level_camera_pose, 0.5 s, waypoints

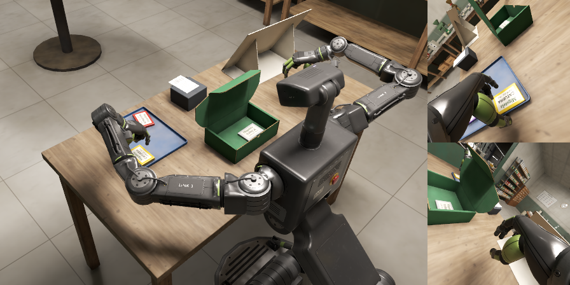R 372 962 1431, -33 94 4, -94 -33 8, 30, tips 15 24 125, 24 69 125, 6 70 125, -10 40 67, -21 39 60. L -231 1062 1077, -2 100 -1, -72 -2 -69, 52, tips 15 -1 125, 15 -92 125, 6 -43 74, -10 -40 66, -21 -39 60. Base. Camera 1921, 3 69 72, 100 -5 0
R593741608467594504406467508030t500500500i500500500m500500500r500500500l500500500 L442766519498600499428498431052t500500500i500500500m500500500r500500500l500500500 B500500500

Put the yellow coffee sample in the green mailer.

Rl501500500 L440773517494600496428493431052i501500500
